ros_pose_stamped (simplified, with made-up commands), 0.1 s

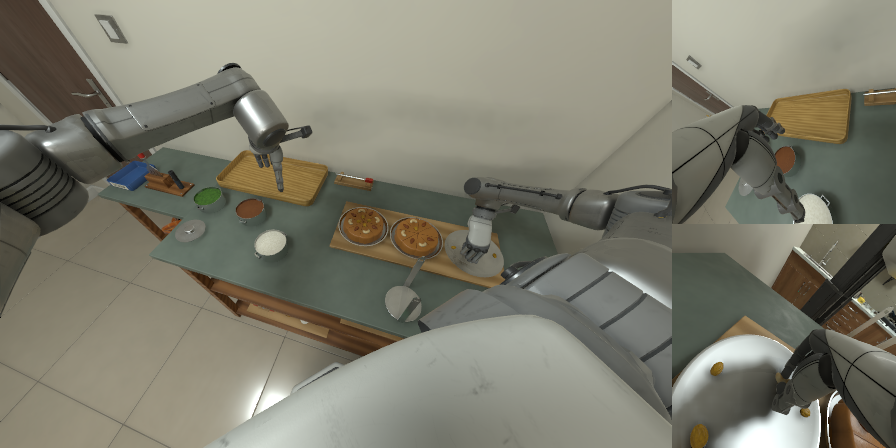R 272 -636 821, -1 1 -100, -68 73 1, 0, tips 18 40 122, 19 62 123, 7 47 75, -11 44 67. L 663 -122 1090, 0 0 -100, -100 0 0, 104, tips 9 10 133, 25 -112 135, 7 -113 135, -11 -113 131. Base. Camera 123 -39 1504, 56 -29 -78, -46 -89 0
right_pose: {position: {x: 0.2718, y: -0.6364, z: 0.8209}, orientation: {x: 0.364, y: -0.931, z: -0.007, w: 0.002}}
right_gripper: {position: 0.0000}
right_thumb: {thumb_x: 0.0180, thumb_y: 0.0400, thumb_z: 0.1216}
right_index: {index_x: 0.0189, index_y: 0.0625, index_z: 0.1229}
right_middle: {middle_x: 0.0065, middle_y: 0.0467, middle_z: 0.0748}
right_ring: {ring_x: -0.0106, ring_y: 0.0436, ring_z: 0.0665}
left_pose: {position: {x: 0.6631, y: -0.1217, z: 1.0897}, orientation: {x: -0.707, y: 0.707, z: 0.001, w: 0.000}}
left_gripper: {position: 0.1037}
left_thumb: {thumb_x: 0.0088, thumb_y: 0.0099, thumb_z: 0.1331}
left_index: {index_x: 0.0249, index_y: -0.1125, index_z: 0.1348}
left_middle: {middle_x: 0.0065, middle_y: -0.1126, middle_z: 0.1353}
left_ring: {ring_x: -0.0114, ring_y: -0.1132, ring_z: 0.1313}
base: {forward: 0.0000, left: 0.0000, turn_left: 0.000}

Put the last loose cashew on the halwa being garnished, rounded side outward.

right_pose: {position: {x: 0.2714, y: -0.6370, z: 0.8379}, orientation: {x: 0.365, y: -0.931, z: -0.007, w: 0.002}}
right_thumb: {thumb_x: 0.0180, thumb_y: 0.0449, thumb_z: 0.1201}
right_index: {index_x: 0.0191, index_y: 0.0578, index_z: 0.1209}
right_middle: {middle_x: 0.0065, middle_y: 0.0467, middle_z: 0.0718}
right_ring: {ring_x: -0.0106, ring_y: 0.0441, ring_z: 0.0636}
left_pose: {position: {x: 0.6630, y: -0.1216, z: 1.0899}, orientation: {x: -0.707, y: 0.707, z: 0.001, w: 0.000}}
base: {forward: 0.0000, left: 0.0001, turn_left: 0.000}
